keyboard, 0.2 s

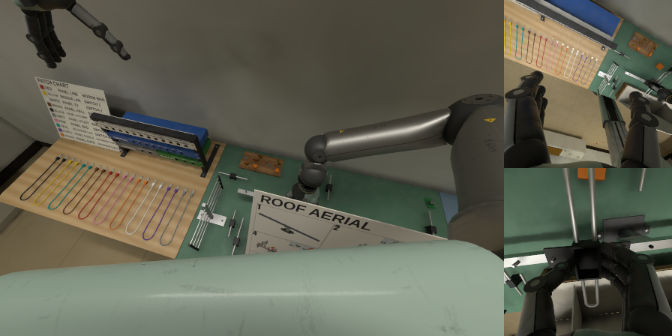R 191 700 265, 7 100 -1, 96 -7 -29, 34, tips 0 -27 144, 23 24 146, 0 25 146, -23 25 146. L -364 225 433, 0 100 0, 100 0 7, 126, tips 0 76 145, 23 -74 147, 0 -74 147, -23 -74 147. Base. Camera 845, 0 85 52, 100 0 0

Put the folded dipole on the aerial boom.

R> f1 x15
